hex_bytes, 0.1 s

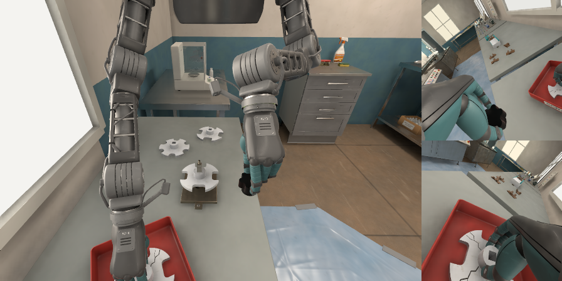R -150 496 198, 0 100 0, 16 0 -99, 31, tips 15 23 124, 25 69 125, 7 70 125, -10 43 55. L 82 287 283, -1 100 0, -9 0 100, 19, tips 15 -22 124, 15 -68 125, 7 -45 62, -10 -43 56. Base. Camera 1407, 0 55 83, 100 0 0

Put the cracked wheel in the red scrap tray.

80480480C800800800D4C7DE6F387380C88B833803881843800800800800800800800800800F35800800800800800800800800800800800800800800800
